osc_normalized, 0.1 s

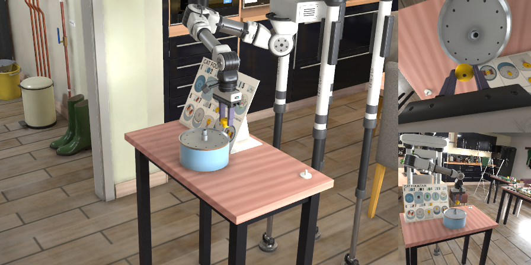R 602 230 964, 0 0 -100, 16 -99 0, 38. Base. Camera 1495 1881 1763, -39 -82 -41, -91 42 1

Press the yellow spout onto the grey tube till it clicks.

[0.107, -0.046, 0.036, 0.000, 0.000, 0.000, 0.49, 0.000, 0.000, 0.000]
